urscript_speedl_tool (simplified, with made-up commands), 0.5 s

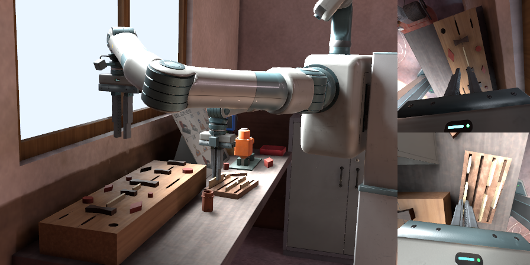R 78 476 1809, 0 100 0, 90 0 -44, 6. L -210 241 1366, 0 100 0, -90 0 44, 21. Base. Camera 528, 0 17 99, 100 -2 0

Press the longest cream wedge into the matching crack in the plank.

right: speedl(in_tool([-0.148, -0.021, -0.153, 0.00, 0.02, -0.09]), a=5)
right: rq_move(255)
left: speedl(in_tool([0.000, 0.000, 0.000, 0.00, 0.00, 0.00]), a=5)
left: rq_move(214)
set_base([0.000, 0.000, 0.000])
